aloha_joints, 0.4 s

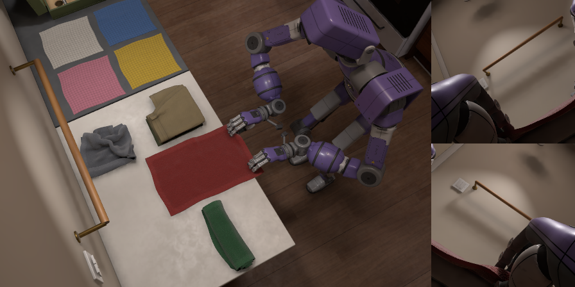R joints 73 38 -99 108 -60 -84 112, 523 -80 814, 86 3 -50, 50 0 86, 10, tips 15 34 125, 21 60 125, 4 58 126, -12 58 122. L joints 41 32 -58 108 -75 -57 100, 523 79 814, 86 -3 -50, -50 0 -87, 7, tips 15 -33 125, 21 -53 126, 4 -57 126, -13 -57 122. Torso joints 375. Base. Camera 961 620 2415, -20 -39 -90, -89 46 0
[0.712, 0.557, -1.010, 1.887, -1.314, -1.002, 1.747, 0.07, 0.015, -0.033, 0.125, 0.021, -0.053, 0.126, 0.004, -0.057, 0.126, -0.013, -0.057, 0.122, 1.274, 0.659, -1.721, 1.889, -1.041, -1.470, 1.947, 0.11, 0.015, 0.034, 0.125, 0.021, 0.060, 0.125, 0.004, 0.058, 0.126, -0.012, 0.058, 0.122, 0.375, 0.000, 0.000, 0.000]

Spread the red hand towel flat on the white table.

[0.704, 0.566, -1.010, 1.923, -1.250, -1.008, 1.699, 0.00, 0.015, -0.043, 0.124, 0.021, -0.047, 0.125, 0.004, -0.047, 0.125, -0.013, -0.047, 0.122, 1.268, 0.670, -1.716, 1.923, -1.008, -1.467, 1.925, 0.00, 0.015, 0.042, 0.125, 0.021, 0.052, 0.125, 0.004, 0.048, 0.126, -0.012, 0.050, 0.122, 0.375, 0.000, 0.000, 0.000]
